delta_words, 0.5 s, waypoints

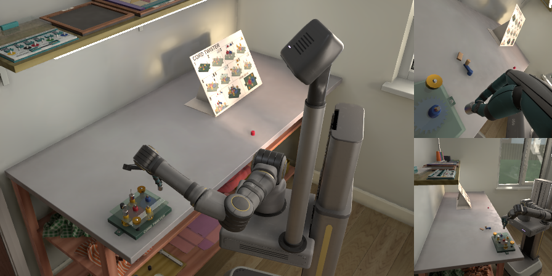R -158 991 1175, 0 100 1, 31 -1 95, 0, tips 13 33 104, 14 45 105, 6 37 57. Base. Camera 1110, 0 57 82, 100 0 0

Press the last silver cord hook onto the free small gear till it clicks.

R left 38 down 9 near 64 tipnear 1 cw 7t501506498i501494498m500500501 B500500500
